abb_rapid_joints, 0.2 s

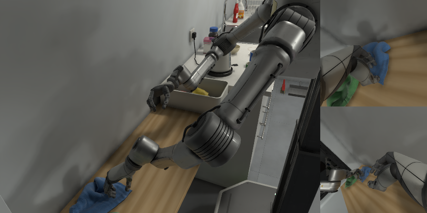R joints 42 28 -78 90 -4 -3 128, 541 153 211, -31 86 -40, 94 34 0, 26, tips 15 30 134, 25 72 136, 7 72 135, -11 73 131. L joints 27 63 -74 87 7 -47 109, 575 497 29, 2 2 -100, -84 -54 -3, 34, tips 14 -26 134, 25 -76 136, 7 -76 135, -11 -77 131. Torso joints 926. Camera 139 1014 818, 35 -77 -54, -92 -38 -6
T_ROB_R: MoveAbsJ [42.1,28.0,-78.1,89.7,-4.0,-3.4,127.8], vmax, fine, tool0;
T_ROB_R: g_MoveTo 26.1;
T_ROB_R: Set_thumb [15.1,29.6,134.2];
T_ROB_R: Set_index [24.7,71.6,135.7];
T_ROB_R: Set_middle [6.5,72.1,135.0];
T_ROB_R: Set_ring [-11.1,72.6,131.2];
T_ROB_L: MoveAbsJ [26.5,63.3,-73.5,87.1,7.5,-46.9,109.1], vmax, fine, tool0;
T_ROB_L: g_MoveTo 34.3;
T_ROB_L: Set_thumb [14.4,-25.5,134.3];
T_ROB_L: Set_index [24.7,-76.2,135.7];
T_ROB_L: Set_middle [6.9,-75.9,135.4];
T_ROB_L: Set_ring [-11.1,-76.9,131.2];
Set_torso [926.5];

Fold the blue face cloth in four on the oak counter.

T_ROB_R: Set_thumb [14.8,30.0,134.3];
T_ROB_R: Set_index [24.7,71.4,135.0];
T_ROB_R: Set_middle [6.6,72.6,135.0];
T_ROB_L: MoveAbsJ [26.2,62.3,-73.4,85.8,6.9,-46.4,109.3], vmax, fine, tool0;
T_ROB_L: g_MoveTo 41.5;
T_ROB_L: Set_thumb [13.3,-21.8,133.8];
T_ROB_L: Set_index [24.4,-79.4,135.6];
T_ROB_L: Set_middle [6.9,-79.8,135.4];
T_ROB_L: Set_ring [-11.1,-80.3,131.2];
